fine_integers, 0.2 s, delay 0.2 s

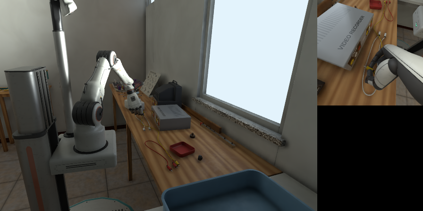R 410 531 834, 38 31 -87, -1 -94 -34, 0, tips 24 53 154, 26 79 156, 9 64 89, -14 61 80, -31 59 72. Base. Camera 191 -909 1358, 23 93 -30, 97 -24 2
41000,53103,83378,-27519,1138,-5336,0,2406,5254,15364,2603,7917,15573,883,6417,8897,-1406,6102,7960,-3104,5939,7234,0,0,0

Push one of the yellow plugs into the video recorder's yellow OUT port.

41182,53098,83212,-27592,1119,-4980,51,2663,6681,14713,2867,6539,14823,884,6420,8890,-1426,6142,7930,-3047,5936,7235,1,-10,0
